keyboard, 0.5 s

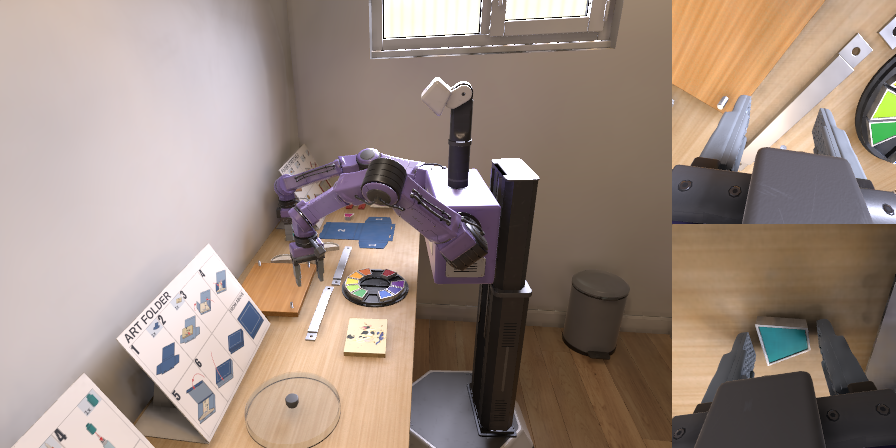R -230 794 1705, 0 100 0, 2 0 100, 60. L -121 724 1224, 0 100 1, 94 0 33, 60. Base. Camera 816, -2 41 91, 100 6 0

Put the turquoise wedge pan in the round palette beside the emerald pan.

R> r4 x28
